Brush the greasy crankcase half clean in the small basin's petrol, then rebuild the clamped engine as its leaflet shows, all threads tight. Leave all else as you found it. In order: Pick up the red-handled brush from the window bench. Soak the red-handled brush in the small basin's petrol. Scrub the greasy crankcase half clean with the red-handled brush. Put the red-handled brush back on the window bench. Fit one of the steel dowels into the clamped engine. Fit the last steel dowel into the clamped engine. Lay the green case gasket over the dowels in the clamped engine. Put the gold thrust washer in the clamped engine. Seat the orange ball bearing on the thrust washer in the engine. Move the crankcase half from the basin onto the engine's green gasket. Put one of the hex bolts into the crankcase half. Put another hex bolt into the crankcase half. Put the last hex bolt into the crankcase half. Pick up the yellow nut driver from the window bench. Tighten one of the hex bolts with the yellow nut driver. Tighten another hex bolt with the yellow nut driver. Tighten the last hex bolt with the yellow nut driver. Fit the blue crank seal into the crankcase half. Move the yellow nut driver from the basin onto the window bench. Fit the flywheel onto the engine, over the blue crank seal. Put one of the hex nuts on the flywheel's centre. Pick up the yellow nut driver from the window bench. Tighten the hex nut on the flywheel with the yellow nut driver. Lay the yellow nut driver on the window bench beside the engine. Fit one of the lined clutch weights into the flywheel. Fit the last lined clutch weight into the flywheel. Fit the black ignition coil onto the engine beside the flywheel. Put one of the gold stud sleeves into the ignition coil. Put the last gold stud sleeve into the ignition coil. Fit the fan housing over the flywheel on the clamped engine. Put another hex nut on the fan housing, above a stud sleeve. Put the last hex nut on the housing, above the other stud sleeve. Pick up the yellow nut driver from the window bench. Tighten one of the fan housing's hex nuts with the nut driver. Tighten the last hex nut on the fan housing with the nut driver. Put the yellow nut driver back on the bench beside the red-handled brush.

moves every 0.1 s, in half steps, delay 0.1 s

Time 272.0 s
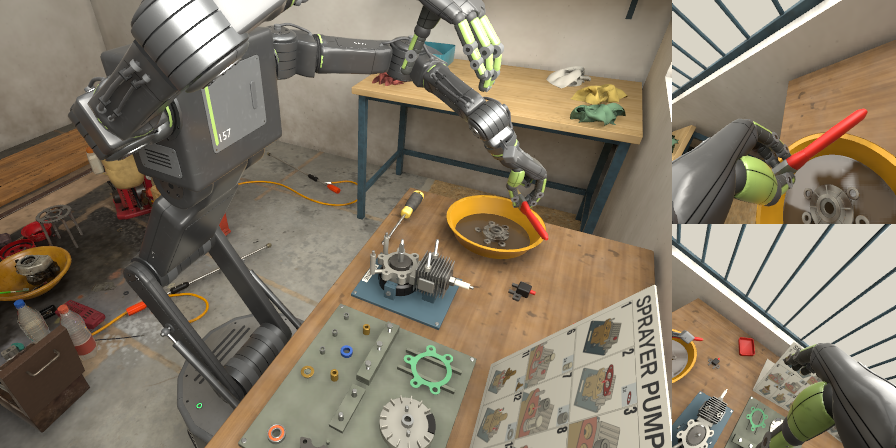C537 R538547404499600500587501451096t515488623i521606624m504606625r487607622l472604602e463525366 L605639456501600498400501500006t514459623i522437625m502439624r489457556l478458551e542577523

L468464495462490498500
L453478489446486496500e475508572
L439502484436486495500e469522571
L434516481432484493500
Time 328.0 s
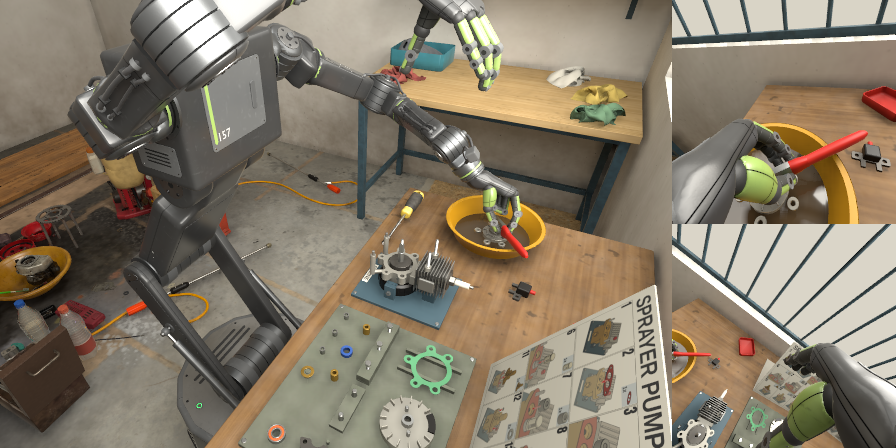C537 R538547404499600500587501451096t515488623i521606624m504606625r487607622l472604602e463525366 L594650446506586449400505496007t515461624i524439625m506439625r489457556l478458551e528604537

L498492476
L499496492e507496495
L498504524
L497498506
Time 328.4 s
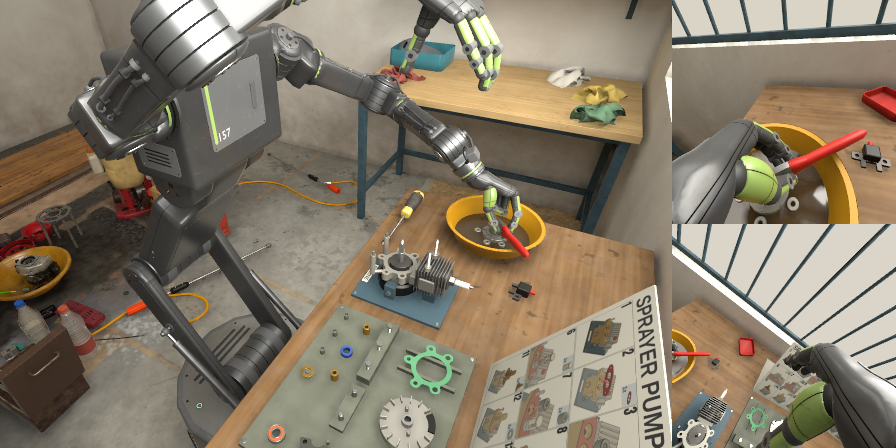C537 R538547404499600500587501451096t515488623i521606624m504606625r487607622l472604602e463525366 L594650446506586449400505496007t515461624i523439625m506439625r489457556l478458551e529603537

L496490476
L497496492
L498504524
L497498506
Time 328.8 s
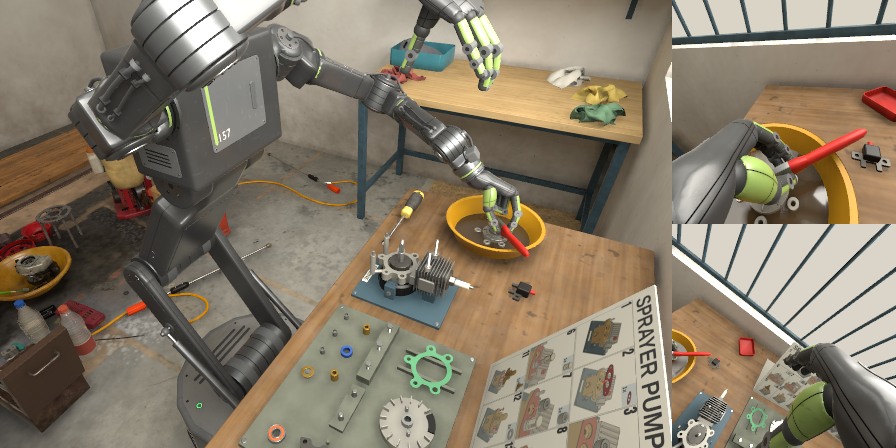C537 R538547404499600500587501451096t515488623i521606624m504606625r487607622l472604602e463525366 L594650446506586449400505496007t515461624i523439625m506439625r489457556l478458551e529603538

L497490474
L496494479
L499500508
L499500514
